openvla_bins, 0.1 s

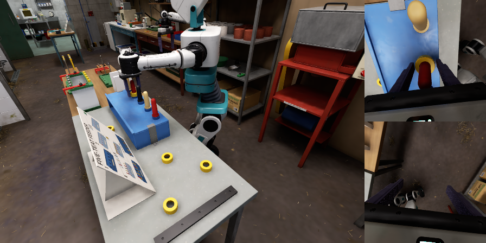R -133 -639 1567, 4 82 57, 67 -45 59, 128. L -316 -187 1183, 4 82 57, 80 -37 47, 65. Base. Camera 643, -4 -82 -57

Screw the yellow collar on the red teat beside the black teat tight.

128 128 128 128 128 128 255 128 128 128 126 94 104 129 128 128 128
